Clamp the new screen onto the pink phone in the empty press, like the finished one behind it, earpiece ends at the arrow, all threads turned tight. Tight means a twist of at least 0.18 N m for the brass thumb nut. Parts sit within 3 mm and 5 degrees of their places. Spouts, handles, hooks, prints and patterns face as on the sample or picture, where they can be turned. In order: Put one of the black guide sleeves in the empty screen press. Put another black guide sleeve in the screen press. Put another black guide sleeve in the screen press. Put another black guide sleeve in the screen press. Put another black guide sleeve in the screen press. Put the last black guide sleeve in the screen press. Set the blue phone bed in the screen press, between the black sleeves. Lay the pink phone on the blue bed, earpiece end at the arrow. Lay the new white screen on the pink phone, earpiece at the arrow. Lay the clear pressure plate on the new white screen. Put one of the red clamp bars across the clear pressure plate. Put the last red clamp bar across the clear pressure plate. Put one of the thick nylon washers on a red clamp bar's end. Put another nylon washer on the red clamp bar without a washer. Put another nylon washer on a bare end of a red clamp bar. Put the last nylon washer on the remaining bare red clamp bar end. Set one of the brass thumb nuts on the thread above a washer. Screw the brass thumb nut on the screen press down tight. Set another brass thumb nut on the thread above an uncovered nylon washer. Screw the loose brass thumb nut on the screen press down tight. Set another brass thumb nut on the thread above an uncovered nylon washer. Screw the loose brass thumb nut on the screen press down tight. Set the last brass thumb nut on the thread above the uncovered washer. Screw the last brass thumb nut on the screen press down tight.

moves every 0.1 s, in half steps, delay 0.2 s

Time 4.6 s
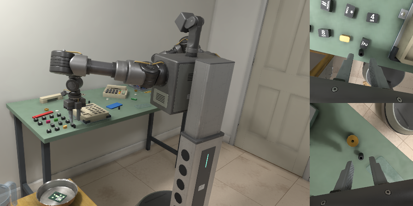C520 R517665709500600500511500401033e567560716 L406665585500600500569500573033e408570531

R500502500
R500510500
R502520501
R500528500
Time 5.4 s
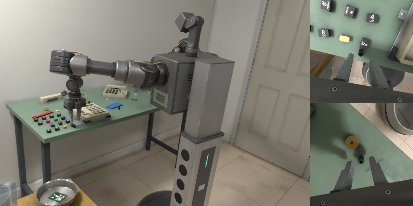C520 R516671709500600500511500401033e566565716 L406665585500600500569500573033e408570531

R500510500500500500475
R500506500 L500500500
hold
hold
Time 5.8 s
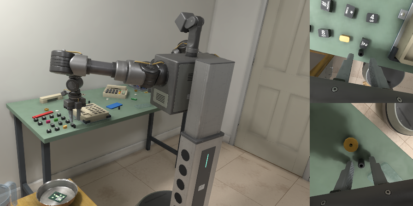C520 R516674709500600500511500401029e565568716 L406665585500600500569500573033e408570531

hold
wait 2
R502492501500500500495
R503482503500498500500
R511456514500492500500
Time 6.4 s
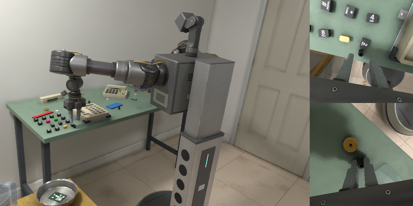C520 R516674709500600500511500401012e565567716 L406665585500600500569500573033e408570531

R525434530500482500500
R546420561500466500500e567450516
R566426587500450500500e588464522
R582448605500440500500e596482524
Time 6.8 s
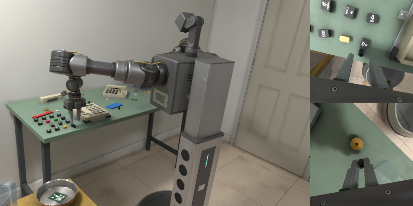C520 R519664713500600500519500402012e572559718 L406665585500600500569500573033e408570531

R584476609500438500500e588504522
R576496600500442500500e570518518
R561512577500452500500e550528515
R538532549501470498500e522534510
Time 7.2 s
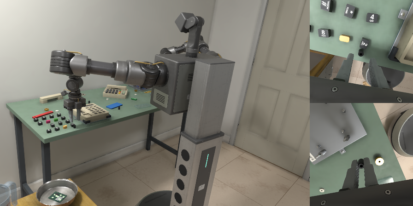C520 R535655734500600500556500417012e590559722 L406665585500600500569500573033e408570531

R520550524501486498500
R505546507
R502532501
R499514502
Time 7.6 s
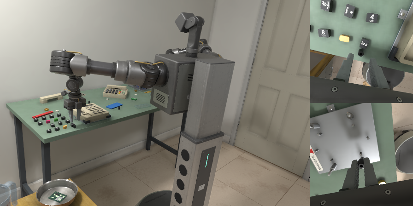C520 R542662742500600500570499429012e593566724 L406665585500600500569500573033e408570531

R498506499
R498500499
hold
hold
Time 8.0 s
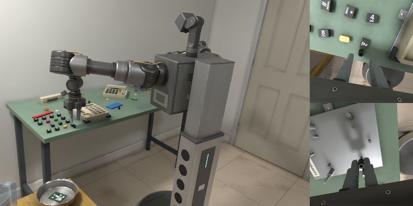C520 R542665742500600500570500429012e592567724 L406665585500600500569500573033e408570531

R500500500
R502504501
R502508501
R500510500
R500512500
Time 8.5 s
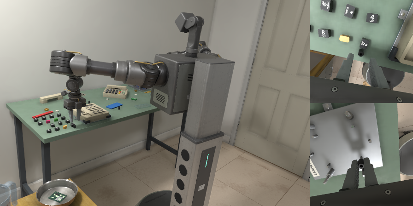C520 R542666743500600500570500429012e592567724 L406665585500600500569500573033e408570531

R501512498
R501512498
R500512500
R500514500
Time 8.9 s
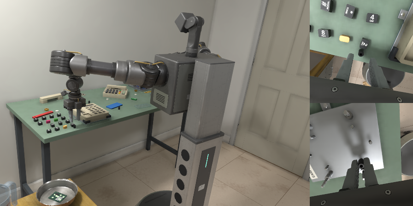C520 R542668742500600500570500429012e592569724 L406665585500600500569500573033e408570531

R500512500
R500510500
hold
hold
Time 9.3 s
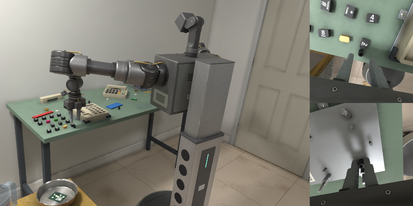C520 R542671742500600500570500429012e592571724 L406665585500600500569500573033e408570531

R500502500500498500511 L500508500500502500500
L499518502e498518496
L497528500e497526500
L498532499
L500530500
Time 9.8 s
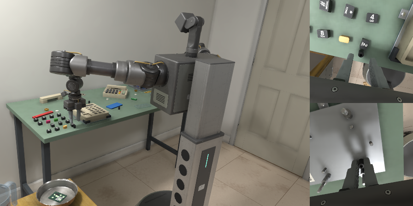C520 R542671742500600500571500429023e592571724 L406667586500600500569500572033e408573531

L501528498
L500518500e498516496
L500512500500500500475e500518497
L500506500
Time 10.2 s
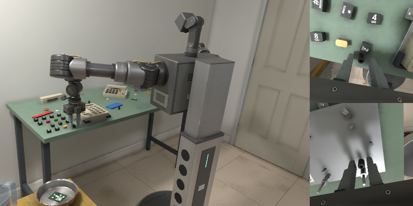C520 R542671742500600500571500429023e591571724 L406673585500600500569500572033e408576532

L500504500
hold
hold
hold
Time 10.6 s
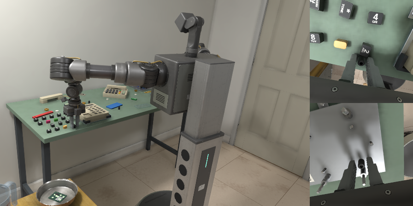C520 R542671742500600500571500429023e592571724 L406674585500600500569500572013e408577532

hold
L500500500500500500495
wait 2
R500494500 L504492501
R500484500 L507482503
R500464500 L517454511
R502446501 L525430517
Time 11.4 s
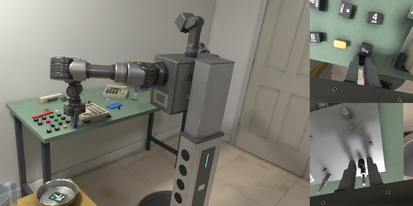C520 R542670742500600500571500429023e592570724 L406673586500600500569500572012e408577532

R502434501 L521416515
R501434498e511454493 L511418506500500500500
R501452498e507464495 L502440501e505472491
R501472498 L498466499e503478497
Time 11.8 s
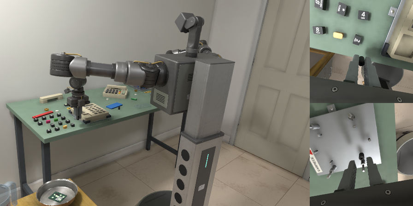C520 R542658743500600500571500429023e594563723 L410658588500600500569500572012e408572531

R500490500 Le502486501
hold
hold
hold
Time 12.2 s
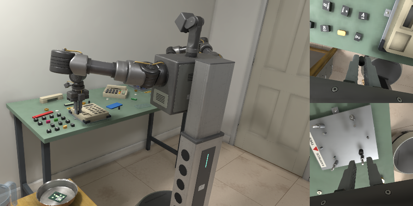C520 R542655742500600500571500429023e594560723 L410653588500600500569500572012e409569531

hold
R500498500 L500498500
R500490500e502488501 L500490500e500490500
R500480500e502478501 L500478500e500480500
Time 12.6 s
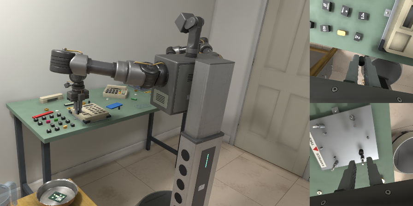C520 R542654742500600500571500429023e594560723 L410653588500600500569500572012e409569531

R500468500e502466501 L501468498e500466500
R501460498e500458500 L501460498e500458500
R500448500e503448500 L500448500e500450500
R500440500e503444500 L500440500e501446498
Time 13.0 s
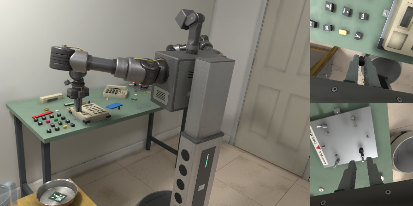C520 R542649742500600500571500429023e594554723 L410647588500600500569500572012e409563531

R500440500e504444498 L500438500e501446498
R500446500e503450500 L500446500e500452500
R500452500e503452500 L502452501e500454500
R500454500e503452500 L502454501e500454500
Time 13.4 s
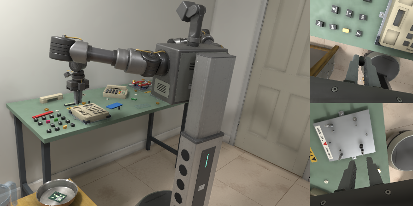C520 R542637742500600500571500429023e595543723 L410636588500600500569500572012e409552530

R500456500e500454500 L500456500e500456500
R500456500e502454501 L500456500e500456500
R500454500e502454501 L500454500e500452500
R500452500e502452501 L500452500e500450500
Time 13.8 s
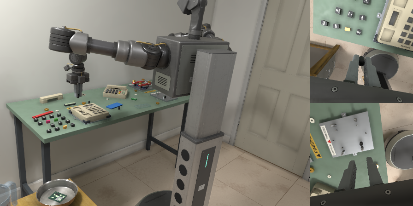C520 R542628742500600500571500429023e594534723 L410627588500600500569500572012e409543530

R500450500e503450500 L500450500e500450500
R500450500e503450500 L500450500e500452500
R500452500e501450498 L501452498e500452500
R500456500e501454498 L501456498e500456500
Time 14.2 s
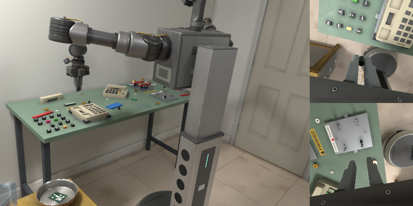C520 R542618742500600500571500429023e595524723 L409617588500600500569500572012e409533530

R500458500e503458500 L500458500e500458500
R500460500e502460501 L500460500e500458500
R500456500e502456501 L500456500e500456500
R500452500e502452501 L502452501e500452500
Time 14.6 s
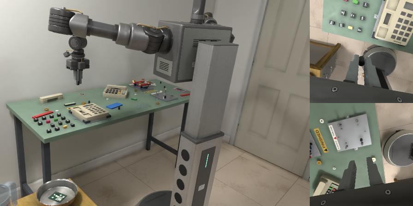C520 R542610742500600500571500429023e594516723 L410608588500600500569500572012e409525530

R500456500e502452501 L500456500e500452500
R501464498e500458500 L501464498e499456502
R500476500e500470500 L500476500e499470502
R500488500e502486501 L500488500e502484501
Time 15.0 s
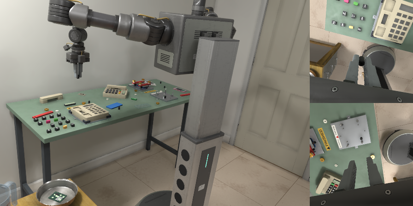C520 R542601742500600500571500429023e594507723 L410600588500600500569500572012e409516531

Re503496500
hold
hold
hold
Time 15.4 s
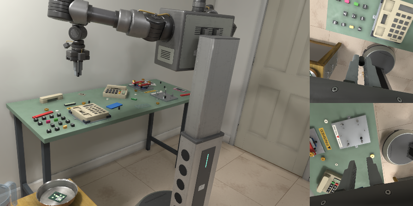C520 R542600742500600500571500429023e594505723 L410599588500600500569500572012e409514531

B500500499
L500498500 B500500492
B500500480
R503500502 L500498503 B500500467
L504498505 B500500455
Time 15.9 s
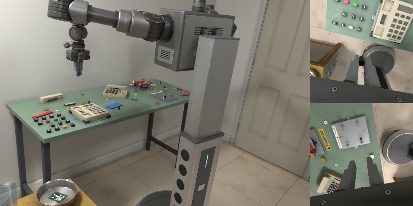C520 R546599743501600500569500427023e598505722 L410599592500600500571500570012e408514535

R506502502499502502500 B500500446
R504500501 B500500438
L502498501 B500500431
R503498499 B500500427
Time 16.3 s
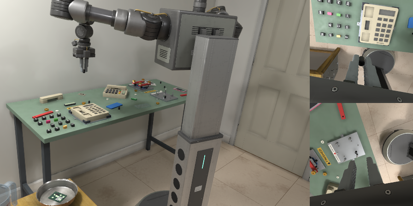C520 R573600744500600500556500417023e621505715 L414598617500600500581500558012e403513560

B500500424
L502498501 B500500425
B500500426
B500500429
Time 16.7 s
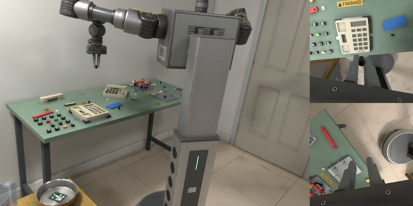C520 R610600737500600500536500407023e650505698 L427598649500600500592500539012e403513597

B500500435
L498500498 B500500443
B500500452
R496498500 B500500464
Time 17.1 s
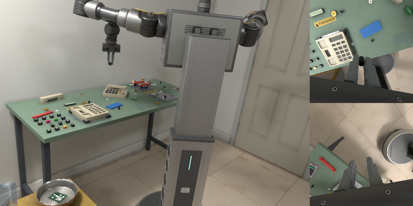C520 R641600724500600500516500401023e673505678 L444598675500600500598500519012e410513629

L496500498 B500500475
B500500487
R496500500 L496500496 B504500498
B513500504
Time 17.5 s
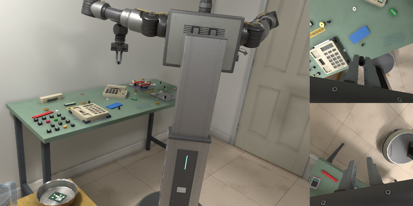C520 R653600718500600500508500400023e680505669 L452598684500600500599500511012e414513641

B526500507
B538500509
B549500511
R502506512 B556501512
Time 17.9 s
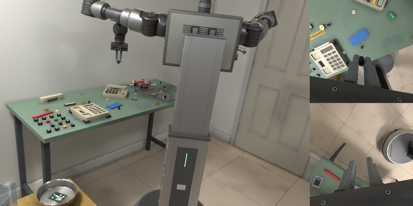C520 R650599728500600500510500400023e679505681 L450598691500600501599500513012e414514648

R500502506 B560501513
B559501513
B557501511
B552501511
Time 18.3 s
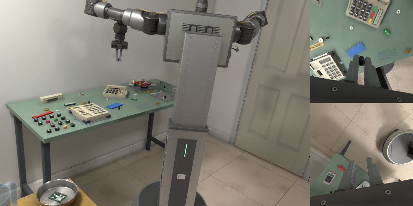C520 R645600759500600499513500401023e676505711 L447598714500600500599500517012e412514668

B545500509
B534500506
B522500505
R501496492502498500500
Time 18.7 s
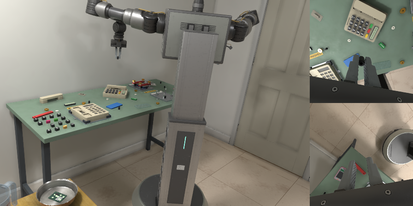C520 R641600781500600499516499401023e673505733 L445599731500600500598500519012e411514683

hold
hold
hold
hold
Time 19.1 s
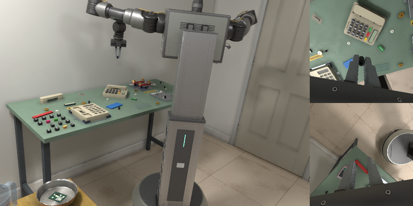C520 R640599781500600500518500402023e673505736 L444598730500600500598500520012e410514684

hold
hold
hold
hold
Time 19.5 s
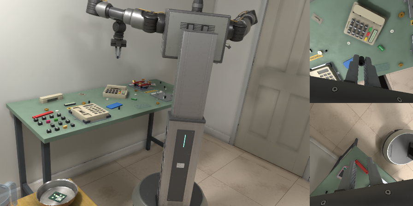C520 R640600783500600500517500402023e673505736 L444598732500600500598500520012e410514684

hold
hold
L508508507
L521516510
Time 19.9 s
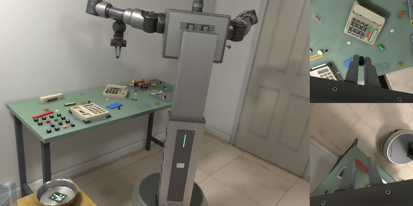C520 R640599782500600500518500402023e673505736 L444598731500600500598500520012e410514684

L551538522
L580560534500498500500
L605582546
L621594553
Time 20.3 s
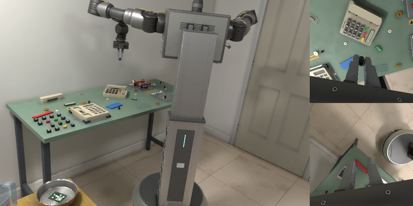C520 R640599782500600500517500402023e673505736 L453605735500600500598500520012e415515695

L628600555502498498500e595544627
L630600555502496498500e606556620
L629598553
L627596553
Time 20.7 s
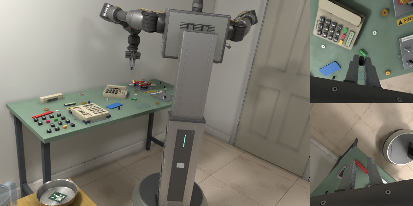C520 R640600783500600500517500402023e673505736 L477625746500600500598500522012e433523719

L626596555502498500500
L626598557
L626600555502498500500
L626598555e646578537
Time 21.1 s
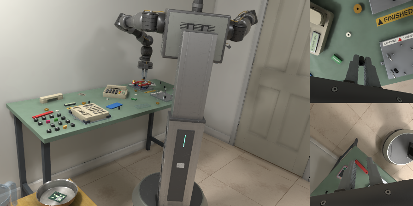C520 R640600782500600500518500402023e673505736 L502644756499600499597501523012e457539735

L615588550502498500500e641570522
L601578545e630562507
L568554531502498500500
L539530521
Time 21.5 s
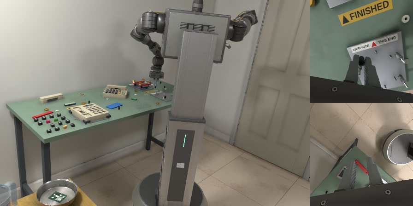C520 R641600782500600500517500402023e673505736 L525662766499600499597501524012e485554740

L511512511
hold
hold
hold
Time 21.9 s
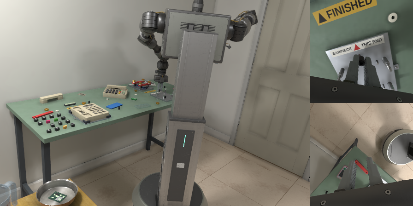C520 R640600782500600500518500402023e673505736 L530667768500600500597500525012e493558740

hold
L498500500
L496504498
L494508496500500498500
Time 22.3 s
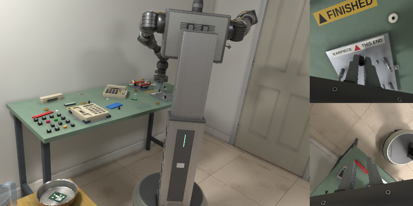C520 R641600782500600500518500402023e673505736 L530667768500600500597500525012e492558740

L496510498
L498512500
L500512500
L500512500
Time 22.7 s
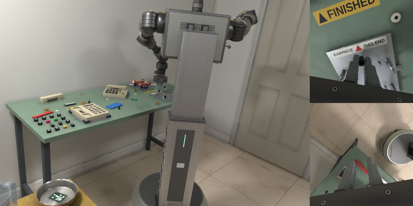C520 R640600782500600500518500402023e673505736 L529668768501600500597500525012e492559739

L500512502
L500510502
hold
hold
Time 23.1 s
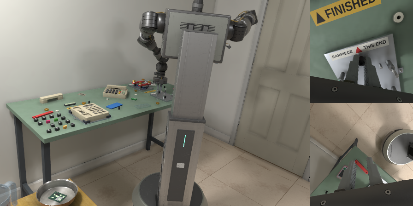C520 R640600782500600500518500402023e673505736 L529671768500600500597500525012e493561739

hold
L500500500500498500511
hold
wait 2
L500500500
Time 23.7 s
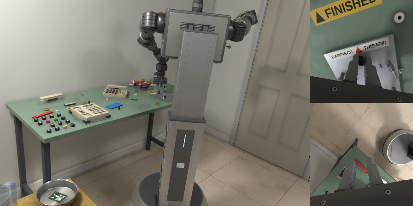C520 R640600782500600500517500402023e673505736 L529671768500600500597500526023e493561739

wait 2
L500494500
L498482498
L492458495
L483440487500494500500
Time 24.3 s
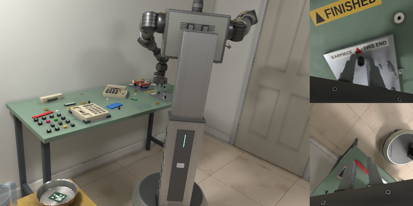C520 R640600782500600500517500402023e673505736 L529670768500600500597500526023e492560739

L456434471500484500500
L425444453500474500500
L400464437500464500500e377472477
L389484428500460500510
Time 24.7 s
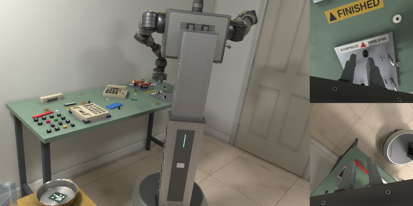C520 R641600782500600500518500402023e673505736 L523659764500600500595500532023e477552740

L383498421498458500500
L383500421498458500500
L385500422498458500500
L383500421500456500500
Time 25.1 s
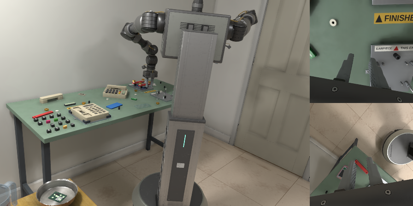C520 R640600782500600500518500402023e673505736 L502656750500600500582500557033e453550730

L385502424500458500500e394488416
L381502421500458500500e400484409
L383500423498458500500e409482403
L385500424498458500500e413480396
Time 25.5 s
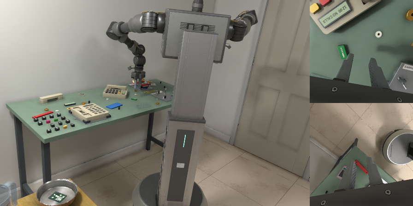C520 R640600782500600500517500402023e673505736 L478656735500600501562499578033e431548713

L383500423500458500500e424480390
L383500421500458500500e430476385
L385500424500458500500e440472385
L385500424500458500500e452470390
